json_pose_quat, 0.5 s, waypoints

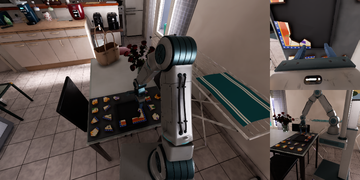R 467 98 822, -1 0 -100, 95 30 -1, 65. Base. Camera 3 147 1489, 68 -3 -74, -4 -100 0
{"arm": {"position": [0.467, 0.098, 0.822], "rotation": [0.005, -0.592, -0.806, 0.000], "gripper": 0.065}, "base": [0.000, 0.000, 0.000]}

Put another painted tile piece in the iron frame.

{"arm": {"position": [0.549, 0.024, 0.802], "rotation": [0.004, -0.568, -0.823, -0.002]}}
